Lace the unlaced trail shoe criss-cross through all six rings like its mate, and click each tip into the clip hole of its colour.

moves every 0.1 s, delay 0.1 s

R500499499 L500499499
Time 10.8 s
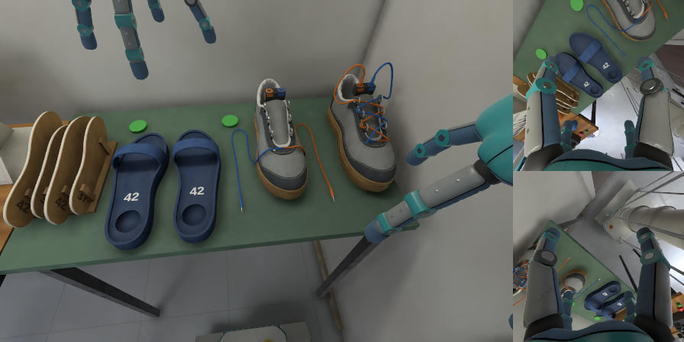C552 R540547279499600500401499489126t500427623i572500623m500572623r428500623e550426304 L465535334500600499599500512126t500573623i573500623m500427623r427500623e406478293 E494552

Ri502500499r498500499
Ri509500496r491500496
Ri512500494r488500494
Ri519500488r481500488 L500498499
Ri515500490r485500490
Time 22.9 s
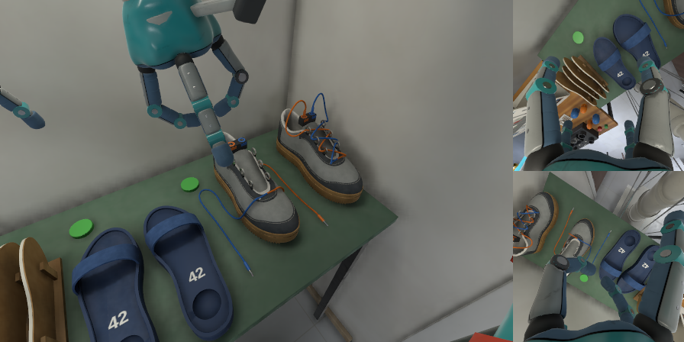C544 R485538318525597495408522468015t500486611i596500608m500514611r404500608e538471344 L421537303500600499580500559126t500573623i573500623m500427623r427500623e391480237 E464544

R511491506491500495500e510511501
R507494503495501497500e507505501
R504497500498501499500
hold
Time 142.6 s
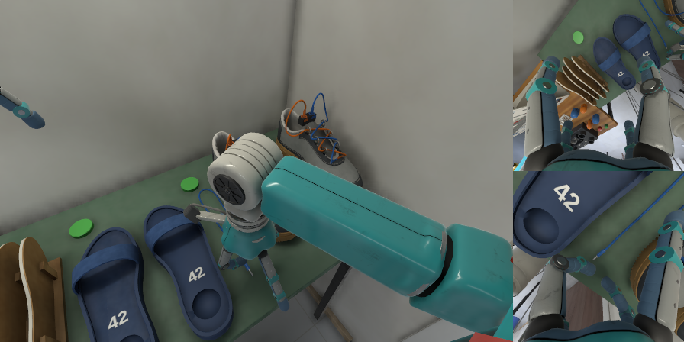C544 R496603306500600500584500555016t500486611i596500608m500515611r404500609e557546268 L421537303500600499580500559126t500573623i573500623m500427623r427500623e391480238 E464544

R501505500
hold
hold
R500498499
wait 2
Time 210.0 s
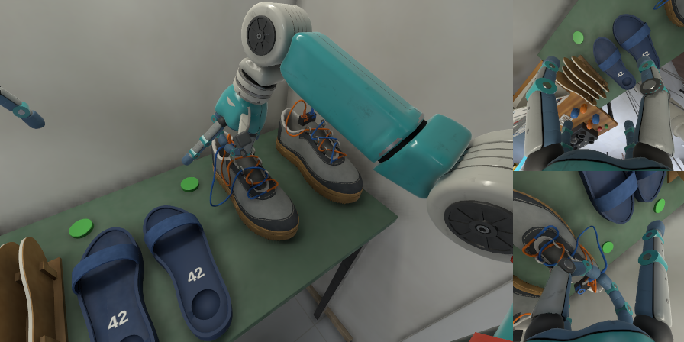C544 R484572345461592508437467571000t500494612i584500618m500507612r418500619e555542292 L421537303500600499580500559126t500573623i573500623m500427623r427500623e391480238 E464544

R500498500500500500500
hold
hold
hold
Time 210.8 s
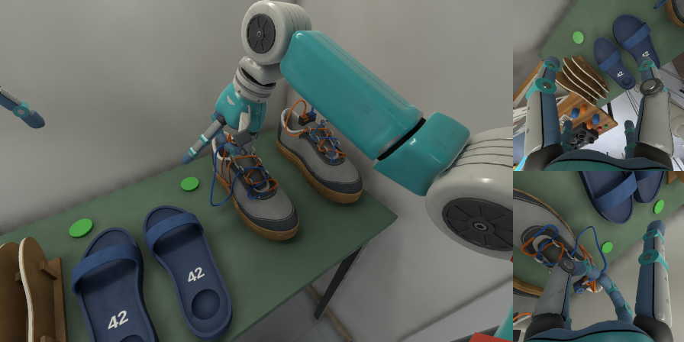C544 R484572346461592508437467570000t500494612i584500618m500507612r418500619e555542293 L421537303500600499580500559126t500573623i573500623m500427623r427500623e391480238 E464544

R507504505502499503500
R513509510503499507500
R514516511504499509500
R512519509504498509500
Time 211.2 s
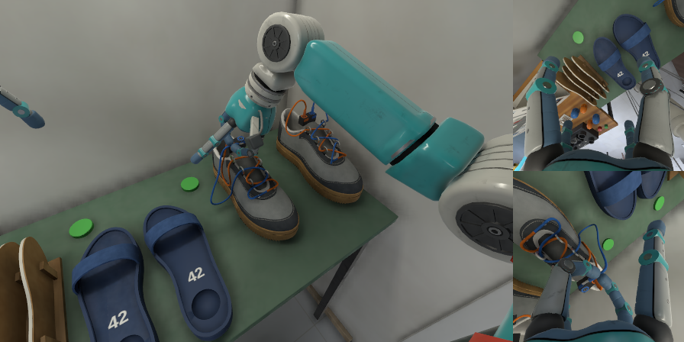C544 R487575349455589510439461569000t500494612i584500618m500507612r418500619e558542292 L421537303500600499580500559126t500573623i573500623m500427623r427500623e391480238 E464544

R509516508503499507500
R507512507503499505500
R506507505503500502500
R506503504503500499500
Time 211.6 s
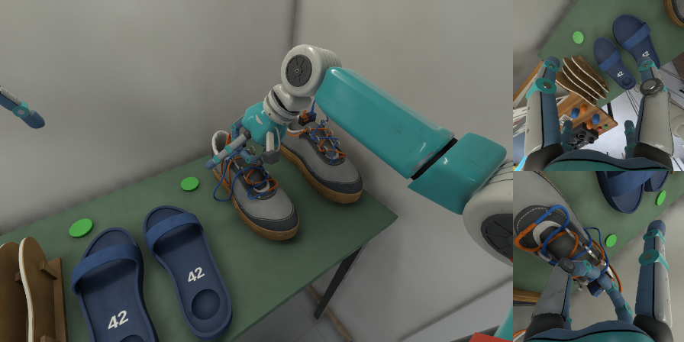C544 R491582352447584513442452566000t500494612i584500618m500507612r418500619e564543289 L421537303500600499580500559126t500573623i573500623m500427623r427500623e391480238 E464544

R505501504503500498500
R504502503502500498500
R503501502
R502499501501500499500
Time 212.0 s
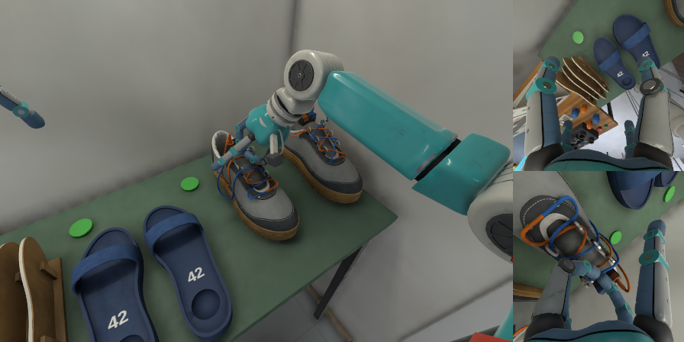C544 R492583354449584516441451564000t500494612i584500618m500507612r418500619e565543289 L421537303500600499580500559126t500573623i573500623m500427623r427500623e391480238 E464544

hold
hold
hold
hold
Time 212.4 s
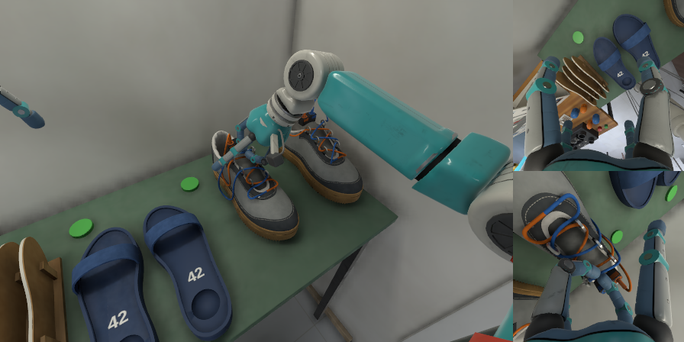C544 R493583354449584517440451564000t500494612i585500618m500507612r418500619e565543290 L421537303500600499580500559126t500573623i573500623m500427623r427500623e391480238 E464544

hold
hold
hold
hold
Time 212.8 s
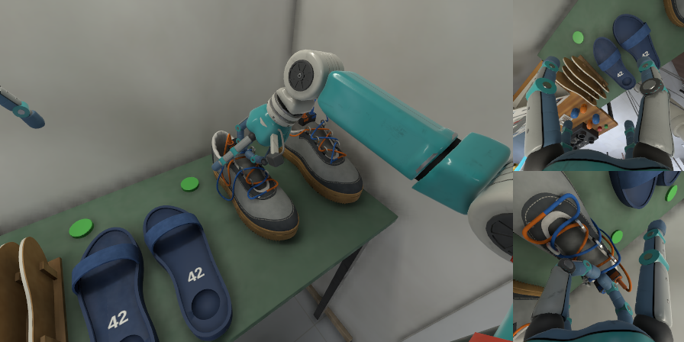C544 R493583354449584517440451564000t500494612i585500618m500507612r418500619e565543289 L421537303500600499580500559126t500573623i573500623m500427623r427500623e391480238 E464544

hold
hold
hold
hold
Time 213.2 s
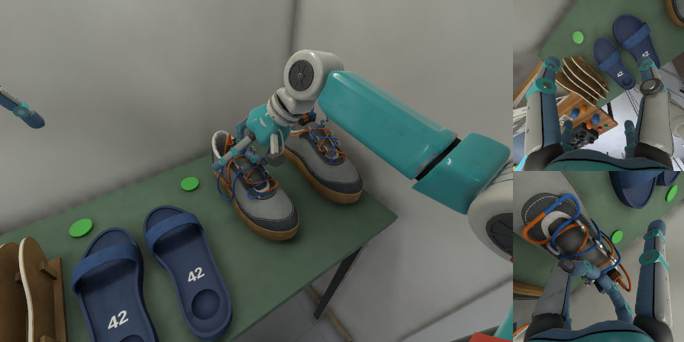C544 R493583354449584517440451564000t500494612i585500618m500507612r418500619e565543289 L421537303500600499580500559126t500573623i573500623m500427623r427500623e391480238 E464544

hold
R501499499499493499500
R502498498498486497500
R503498498497483496500
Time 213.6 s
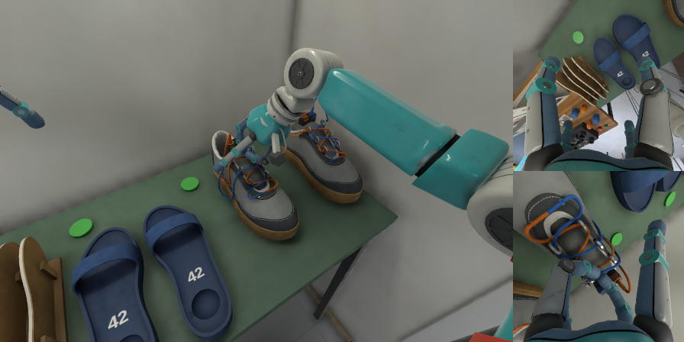C544 R493583354449585513435453560000t500494612i585500618m500507612r418500619e566543291 L421537303500600499580500559126t500573623i573500623m500427623r427500623e391480238 E464544

R503498498497483496500
R503498498497483497500
R502499498498485496500
R501500499503491494500
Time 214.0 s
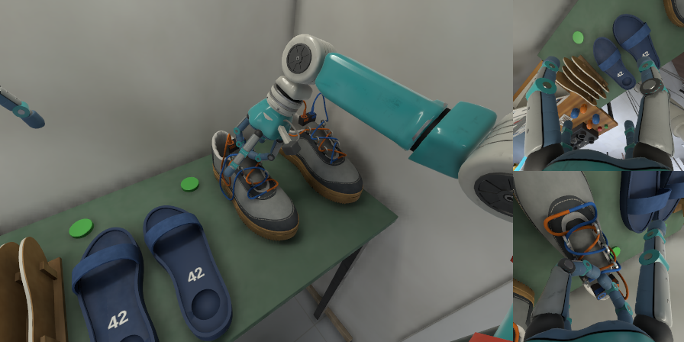C544 R494583353453588497420459543000t500494612i585500618m500507612r418500619e566539300 L421537303500600499580500559126t500573623i573500623m500427623r427500623e391480238 E464544

R499501498508498492500
R499501498511502491500
R499501498511502492500
R500500499507501495500
